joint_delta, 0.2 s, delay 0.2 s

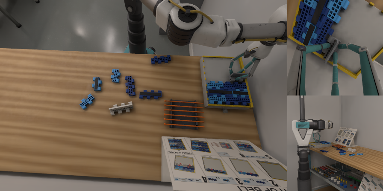R joints 87 32 -80 55 -109 93 92, 714 -266 64, 7 -18 -98, -35 92 -19, 25, tips 0 -24 199, 14 8 199, -14 8 199. Torso joints 345. Base. Camera 406 -770 682, -14 31 -94, 92 40 0

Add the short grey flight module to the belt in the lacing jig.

R504494483502472496511485t500505499i493497498m506497498
